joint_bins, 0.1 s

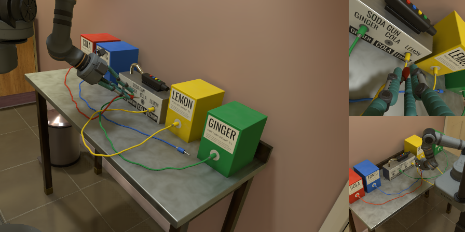R joints 68 -107 68 130 72 -75 128, 528 -76 133, 75 -28 -59, 56 -21 80, 19. Torso joints 907. Camera -81 -893 605, 65 59 -47, 72 -68 15

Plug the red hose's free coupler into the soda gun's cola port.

136 128 138 123 113 113 132 20 128
